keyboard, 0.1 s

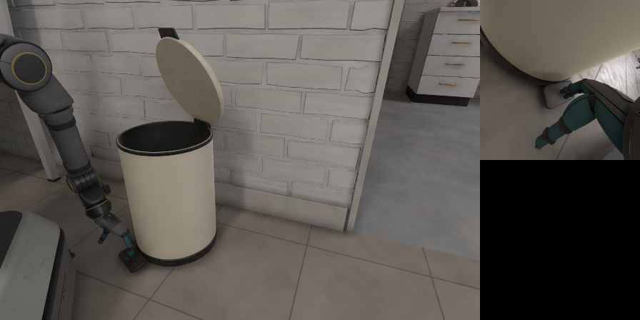R -349 561 606, -24 97 -3, 93 22 -30, 81, tips 13 -10 103, 18 90 104, 3 88 106. Camera 599, 0 43 90, 100 0 0

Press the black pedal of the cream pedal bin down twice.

> r3 index 1 0 0 middle 1 1 -1
